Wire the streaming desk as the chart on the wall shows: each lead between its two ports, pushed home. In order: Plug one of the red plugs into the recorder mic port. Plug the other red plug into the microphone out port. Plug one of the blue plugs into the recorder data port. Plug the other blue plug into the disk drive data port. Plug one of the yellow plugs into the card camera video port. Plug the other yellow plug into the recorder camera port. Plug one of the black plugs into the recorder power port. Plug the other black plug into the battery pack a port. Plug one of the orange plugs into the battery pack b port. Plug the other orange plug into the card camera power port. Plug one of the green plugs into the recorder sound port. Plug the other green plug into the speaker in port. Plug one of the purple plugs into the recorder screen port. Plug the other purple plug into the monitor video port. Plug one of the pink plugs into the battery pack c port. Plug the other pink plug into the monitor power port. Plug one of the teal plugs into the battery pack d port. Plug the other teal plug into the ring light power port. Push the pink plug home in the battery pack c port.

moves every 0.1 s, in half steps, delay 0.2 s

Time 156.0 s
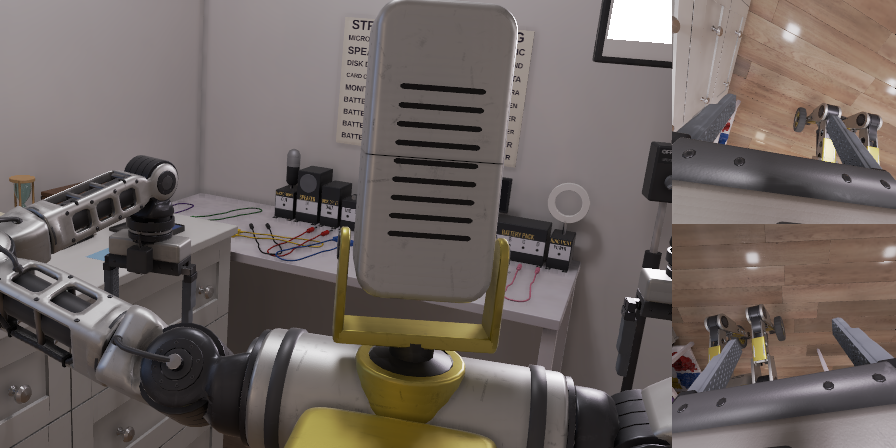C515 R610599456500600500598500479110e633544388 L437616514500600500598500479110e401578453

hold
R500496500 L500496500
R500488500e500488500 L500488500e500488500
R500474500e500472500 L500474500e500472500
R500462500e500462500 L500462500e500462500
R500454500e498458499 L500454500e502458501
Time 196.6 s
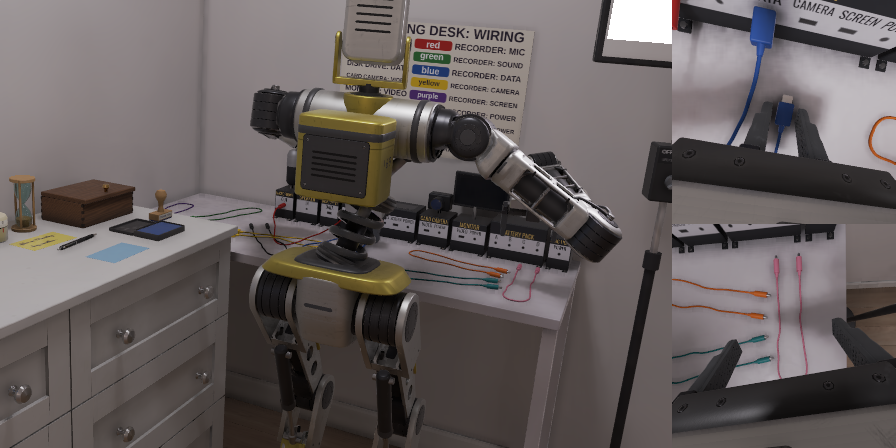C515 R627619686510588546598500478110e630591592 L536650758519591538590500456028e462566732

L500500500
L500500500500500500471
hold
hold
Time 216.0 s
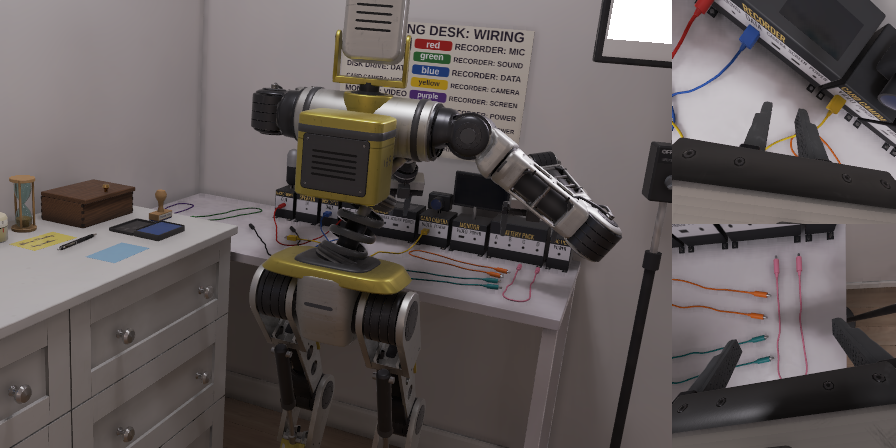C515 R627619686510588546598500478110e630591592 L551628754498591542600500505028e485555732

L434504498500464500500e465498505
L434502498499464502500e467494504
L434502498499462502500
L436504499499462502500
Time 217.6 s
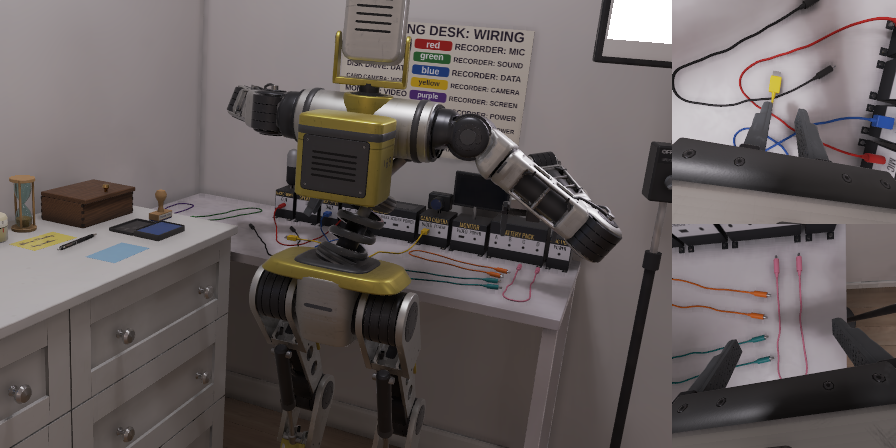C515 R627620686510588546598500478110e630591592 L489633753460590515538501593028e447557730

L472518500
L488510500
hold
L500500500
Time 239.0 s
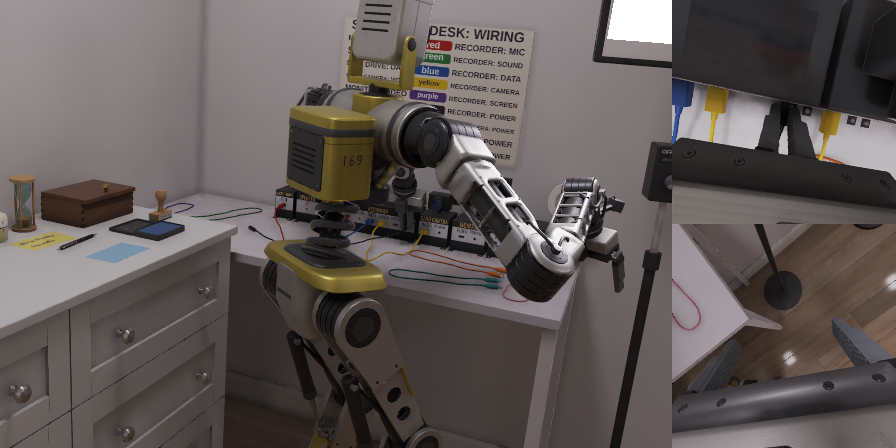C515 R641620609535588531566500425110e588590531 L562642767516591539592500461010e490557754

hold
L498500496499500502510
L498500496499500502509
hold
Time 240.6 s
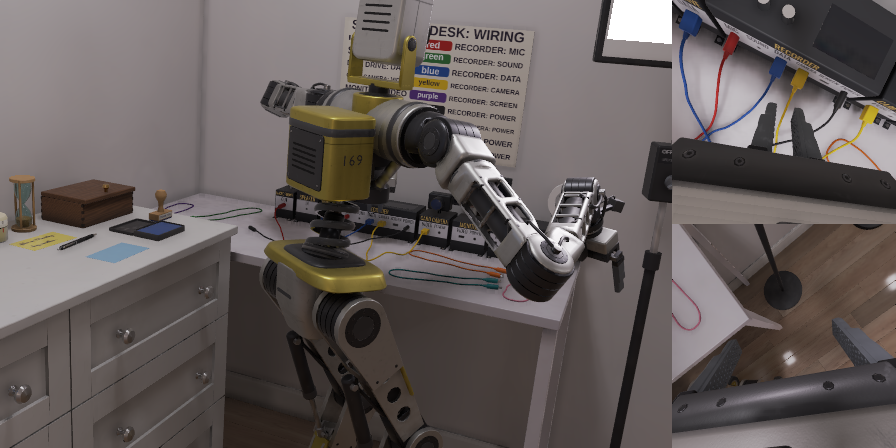C515 R641620609535588531566500425110e588590531 L534628762506590542599500486019e464554747

L393504509500470500500e425504435
L393504509500468500500
L394506507499468502500
L394506510499470502500
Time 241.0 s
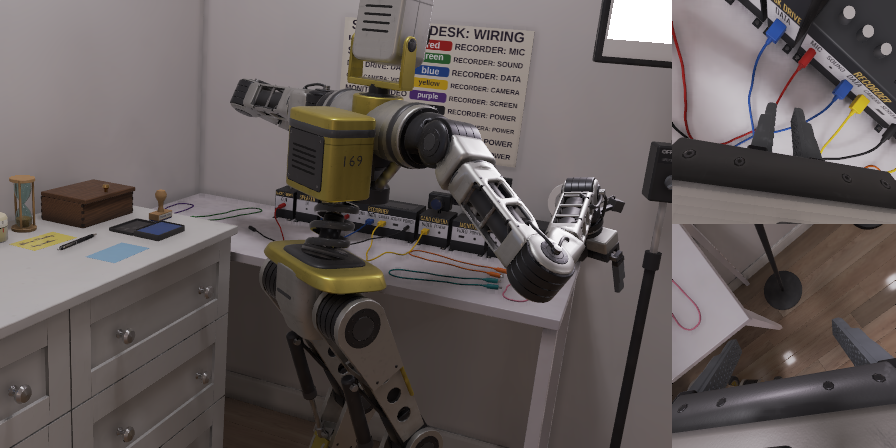C515 R641619609535588531566500425110e588590531 L511629764496591542600500509019e446554734

L394506510500470500500
L393508509502472501500e456494432
L393508509502472501500e465498433
L395510508500474500500
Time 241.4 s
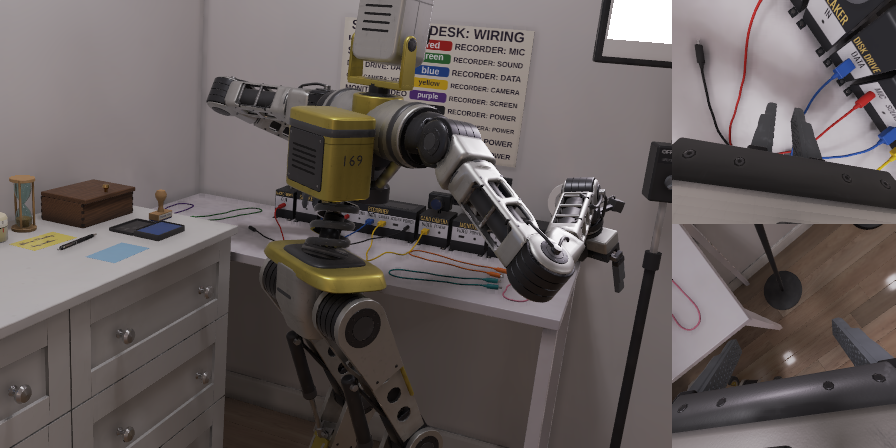C515 R641620609535588531566500425110e588590531 L488630766486591540595500532019e434551719

L395512508500476500500
L404514508500480500500
L421514507500486500500
L441516505e493500477
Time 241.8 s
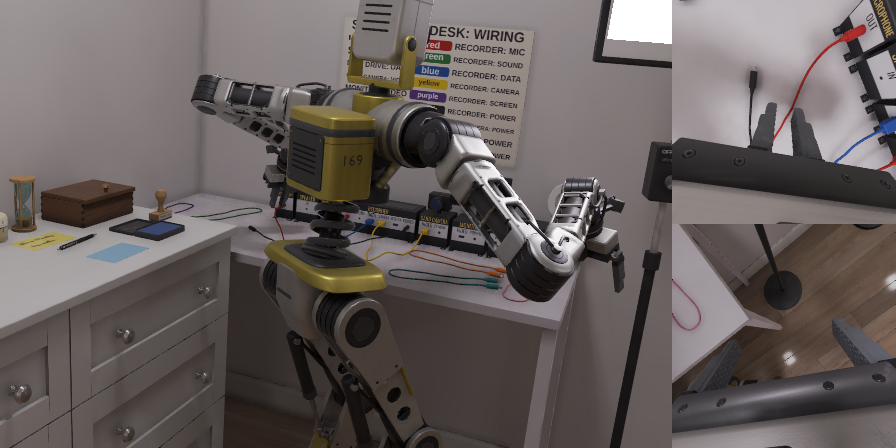C515 R641620609535588531566500425110e588590531 L464633768479591537587500550019e427550706

L461518503499498502500e495506485
L480514502e499508497
Le500504500
hold
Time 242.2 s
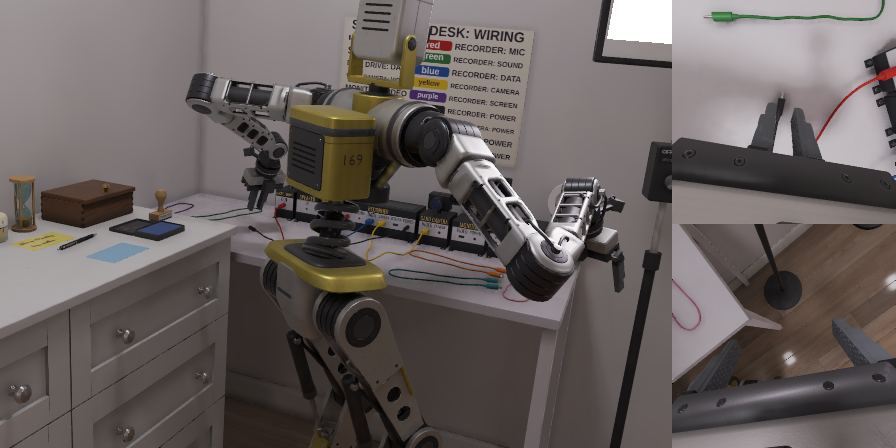C515 R640620609535588531566500425110e588590531 L450636769476591535583500556019e425549701

hold
L502524501
L504548505501500498500
L501552505
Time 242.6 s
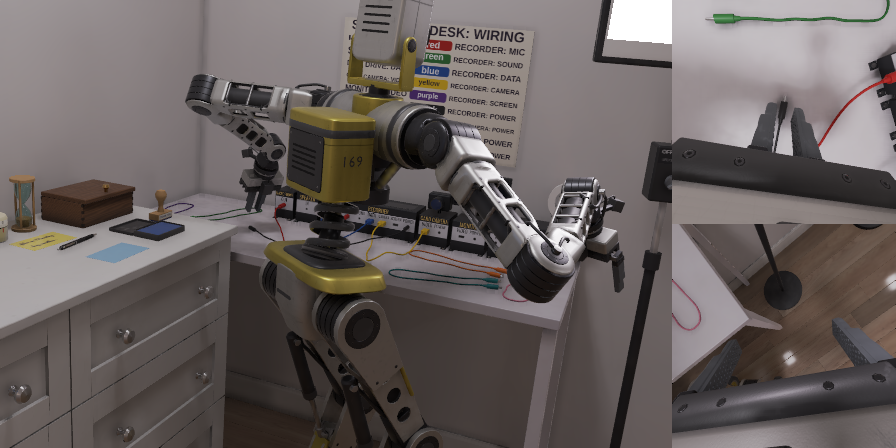C515 R641619609535588531566500425110e588591531 L450637769476591535583501556019e425550701

L501544503
L503532499
L501522498
L500516500
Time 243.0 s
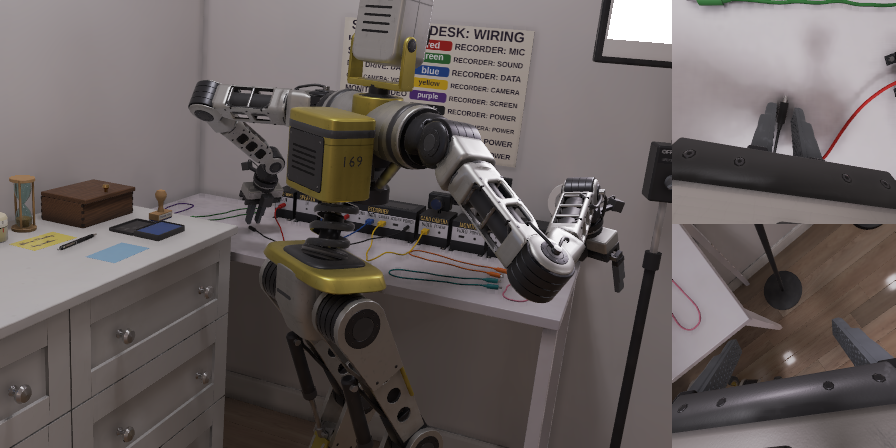C515 R641619609535588531566500425110e588591531 L450647770476591535583500556019e427554705

L500512500
hold
hold
L500500500500500500481
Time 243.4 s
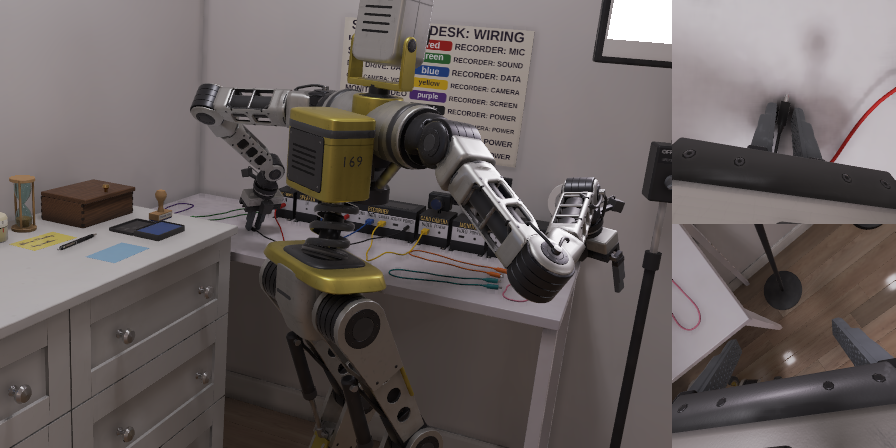C515 R641620609535588531566500425110e588591531 L450651770476591535583500556019e428556707

hold
hold
hold
hold
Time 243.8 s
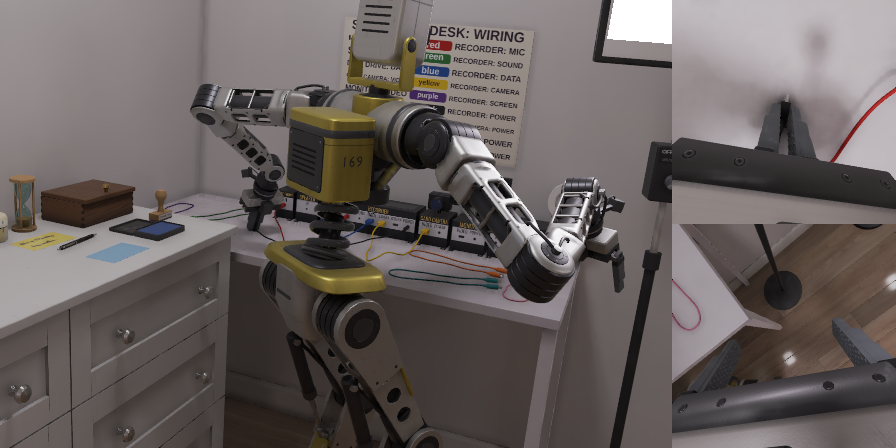C515 R641620609535588531566500425110e588591531 L450651770476591535583500556010e428556707

hold
L500470500
L504440498500502500500
L528432491500508500500
L557440487500512500500e495482488
L583460482500514500500e502500508
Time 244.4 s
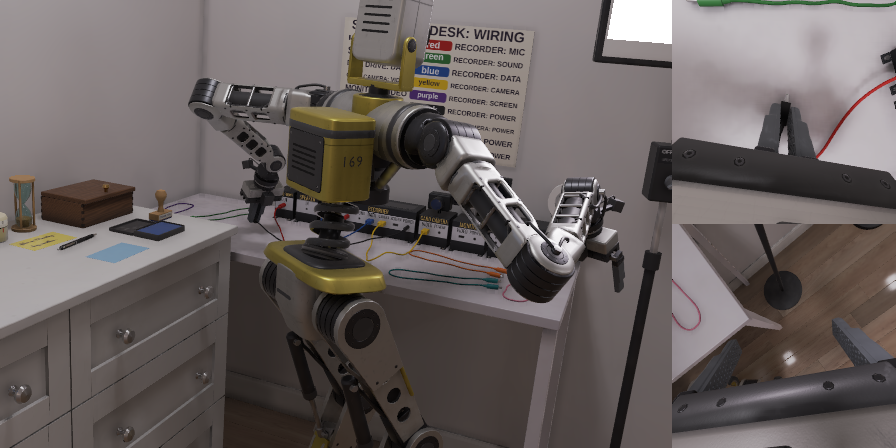C515 R641620609535588531566500425110e588591531 L451643769477591535584500555010e427553705

L598480476500516500500
L606490474500518500500
L607492473500518500500
L606494474500518500500
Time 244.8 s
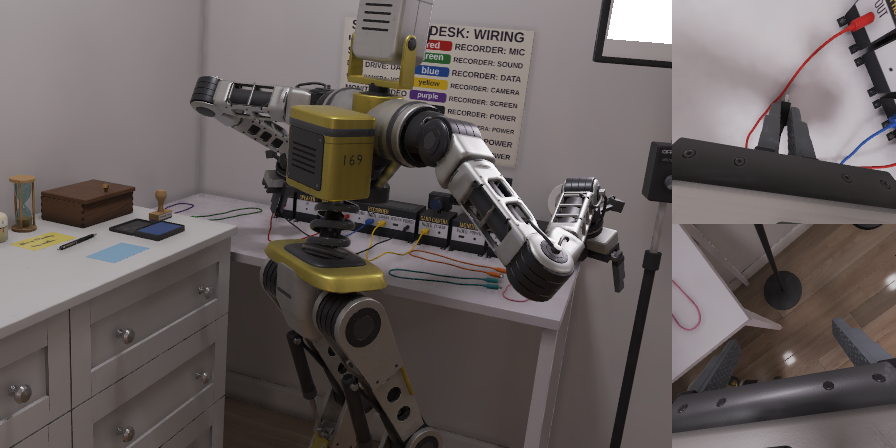C515 R641620609535588531566500425110e588590531 L470635765481591538589500545010e427551706

L606494474500518500500e544516575
L606496474500518500500e555518579
L606496474500520500500e569504587
L608496475498520499500e588494591
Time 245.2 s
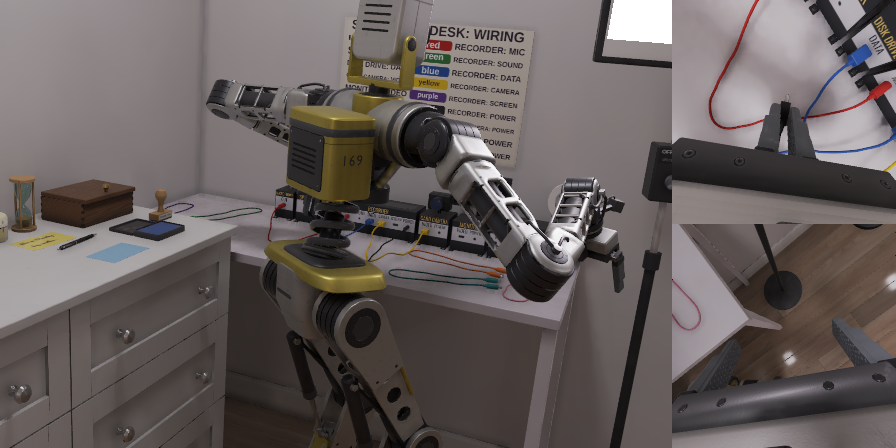C515 R640620609535588531566500425110e588590531 L493634759486590540595500532010e435554721

L607498473498520499500
L607498473500520500500
L607498473500520500500
L606498474500520500500
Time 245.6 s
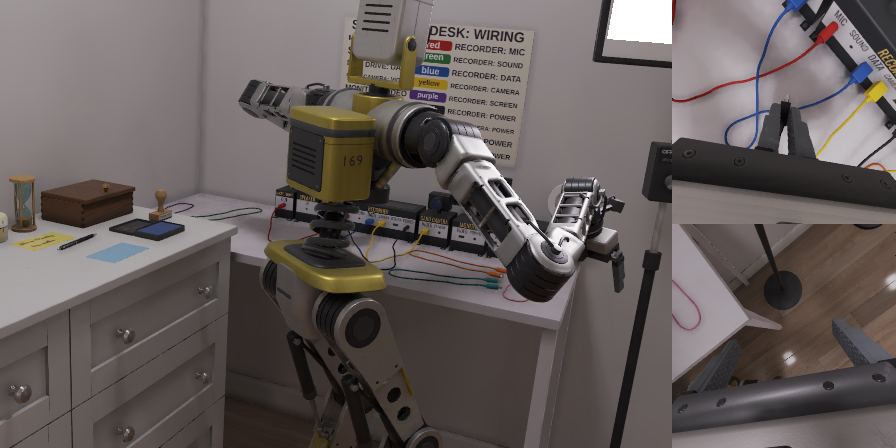C515 R641620609535588531566500425110e588590531 L517633753493590542599500517010e453554740

L606498474498520499500
L606500474498520499500
L609500474500520500500e616494520
L608500475501520498500e613492509
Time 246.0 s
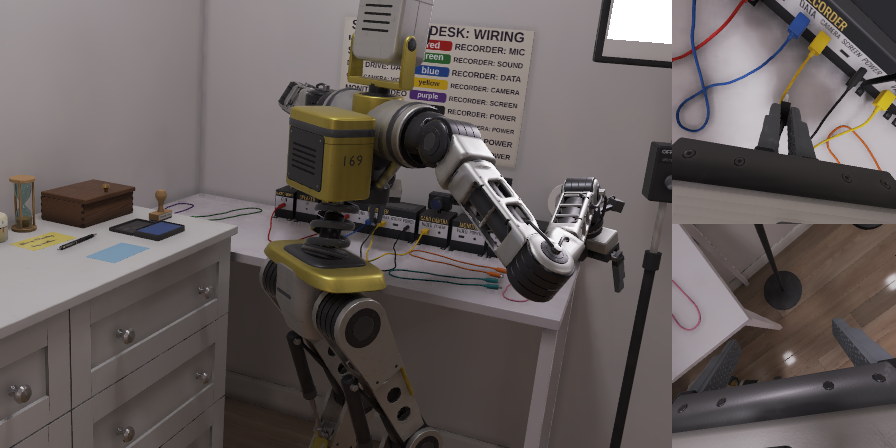C515 R641619609535588531566500425110e588590531 L540633747499591542600500502010e478554752

L608500475501520498500
L605502476498520499500
L607502477498520499500
L607504477500520500500
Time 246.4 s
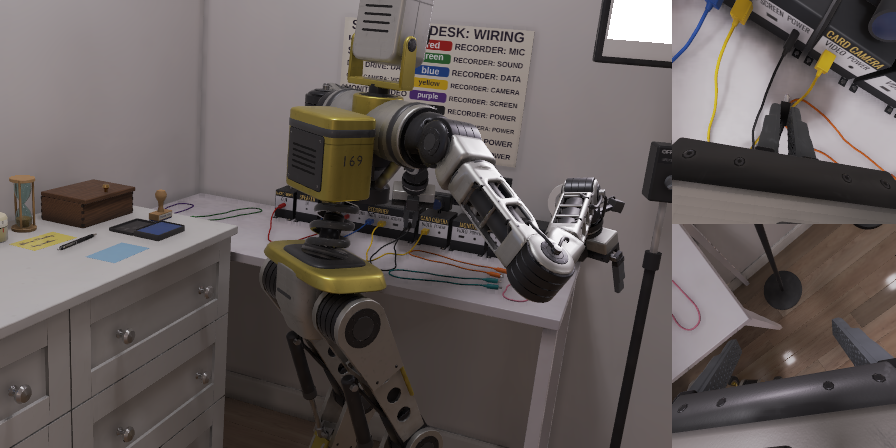C515 R641620609535588531566500425110e588591531 L564633741505590543599500487010e503554754

L608504478500518500500
L607506480501516498500e584504468
L605510483501516498500e580504463
L608512487498518499500
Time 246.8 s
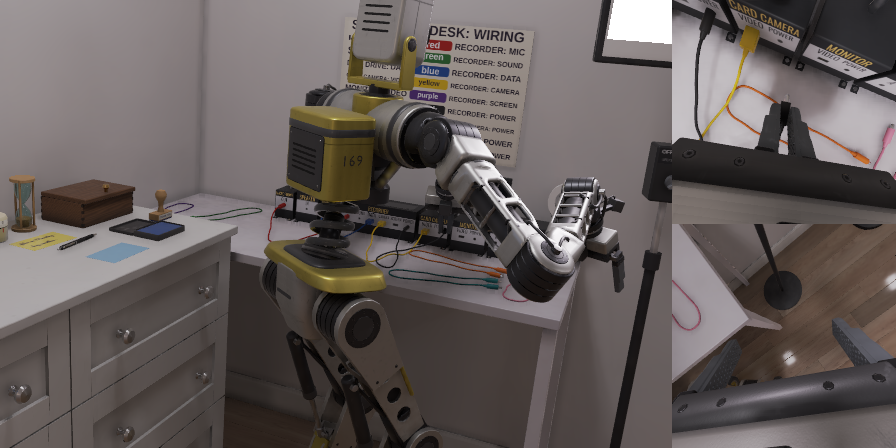C515 R641619609535588531566500425110e588590531 L588634736510591541596501474010e523555750

L606516490498516499500
L590520497501510498500
L571524505501506498500
L547522511
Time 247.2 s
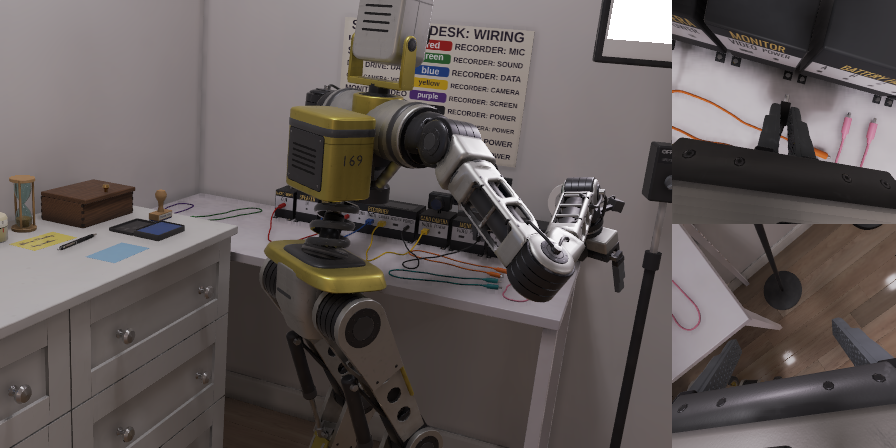C515 R641619609535588531566500425110e588590531 L611637734515591539593501463010e540558741

L526520515
L510512511
hold
hold
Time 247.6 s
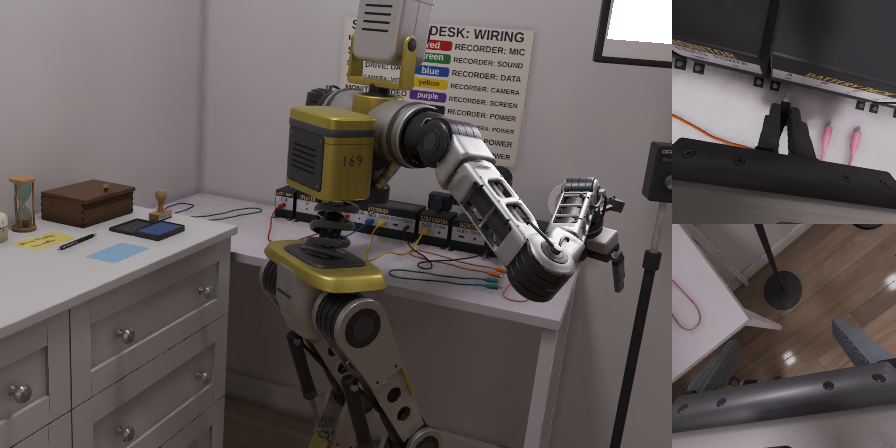C515 R641619609535588531566500425110e588590531 L620642736516591539592500461010e547563734

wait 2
L499500506500502500500
L497500512
L499500513
L502500513
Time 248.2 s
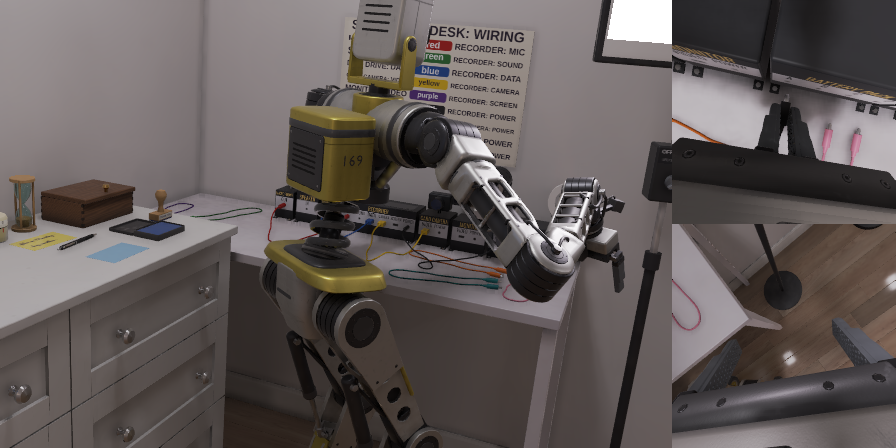C515 R641620609535588531566500425110e588590531 L620642737517590539592500460010e547563734

L503500511
L502500508
L503500506
L505500508
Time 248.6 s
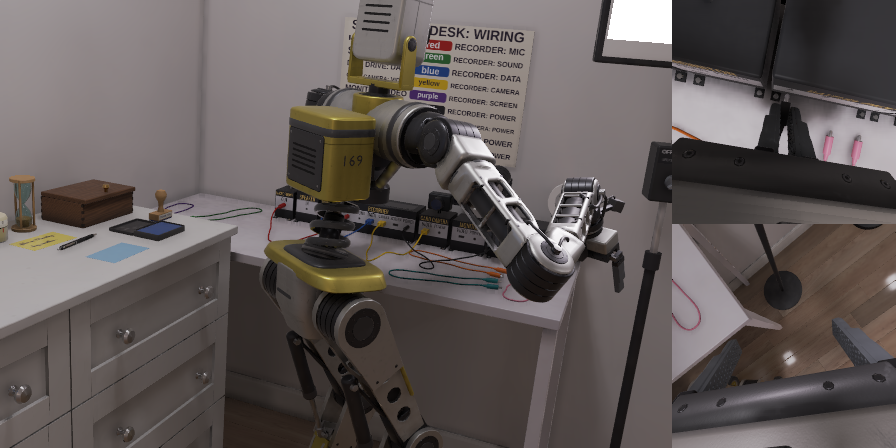C515 R641620609535588531566500425110e588590531 L620642739517590539592500460010e546564735

L504500509e504494498
L505500512
L505500515
L505500515
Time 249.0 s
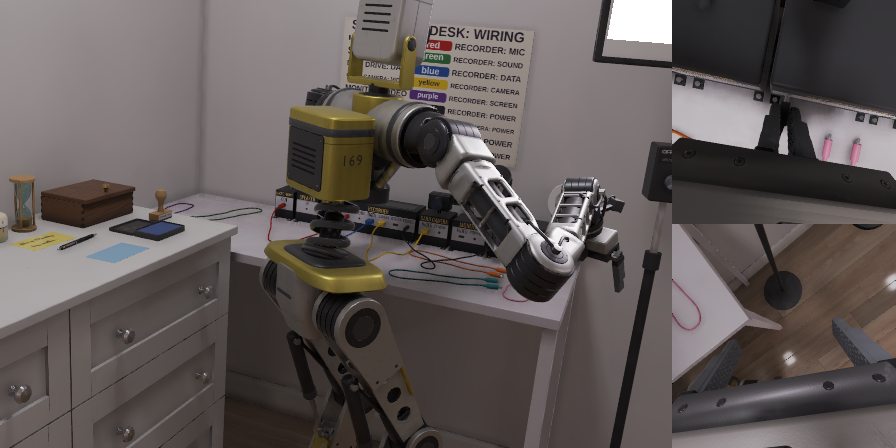C515 R640619609535588531566500425110e588590531 L620642740517591539592500460010e547563734

L506500517
L508500518
L508500521503500499500
L509500524
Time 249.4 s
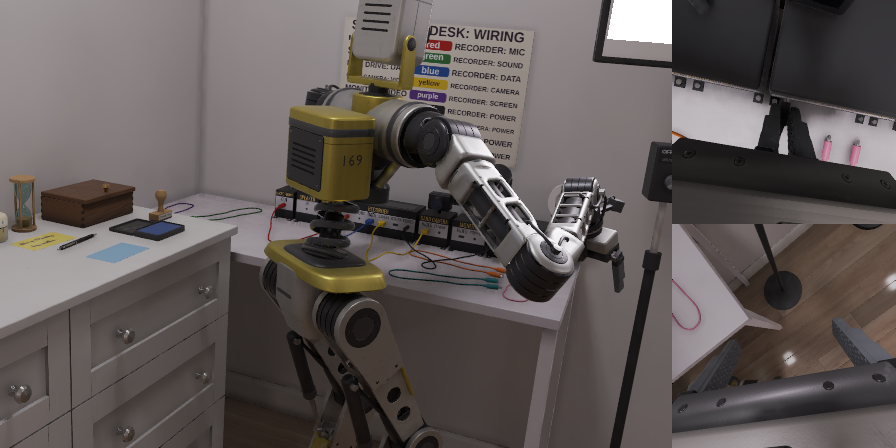C515 R640619609535588531566500425110e588590531 L621642741516591538592500460010e547563734

hold
hold
L504500509
L501500505
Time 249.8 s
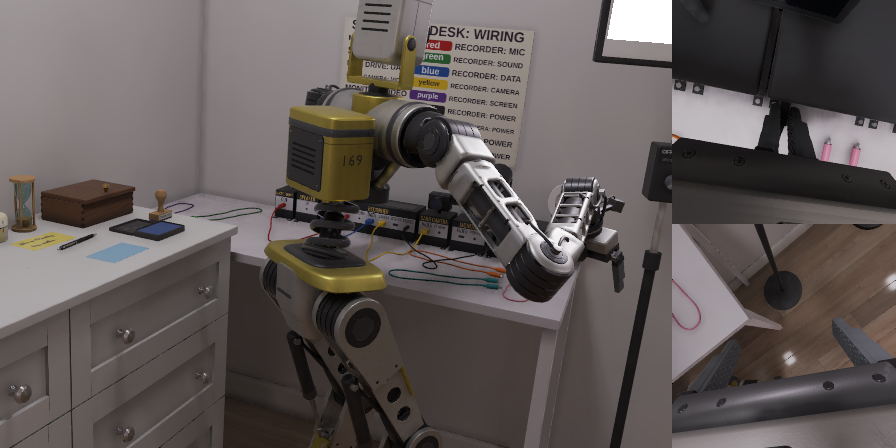C515 R640619609535588531566500425110e588590531 L621642742516591537592501460010e547563734

L500500500
L498500496
hold
L498500496
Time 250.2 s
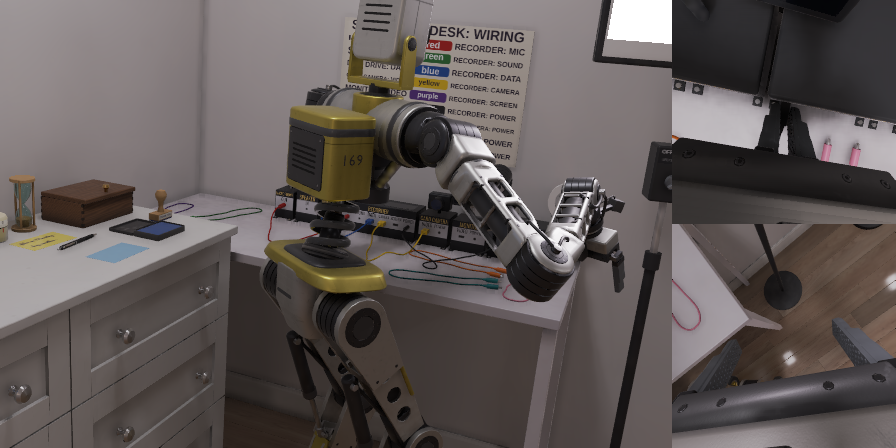C515 R641620609535588531566500425110e588590531 L621642742516591539592500460010e547563734

hold
hold
L498500496500500500510
L498500496500500500508
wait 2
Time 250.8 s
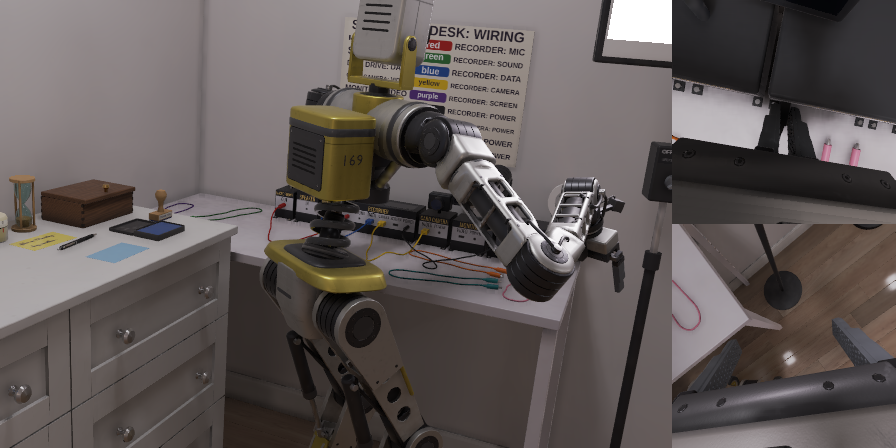C515 R641620609535588531566500425110e588590531 L621642742517590539592500460012e547563734

L499488495
L493464484499502502500
L492454479500512500500
L492462482500526500500
